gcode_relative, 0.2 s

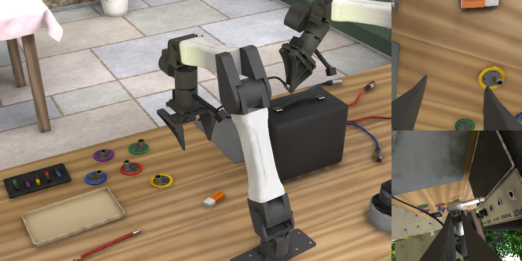R 439 -49 154, -11 74 -66, -99 -7 9, 13. L 397 294 116, 2 0 -100, 0 100 0, 75. Camera -696 940 924, 73 -43 -52, -52 -85 -2

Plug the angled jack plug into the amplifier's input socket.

T1 G91 G1 X-4.9 Y-0.8 Z0.2 A0.1 B-0.1 C-0.1 S2.6
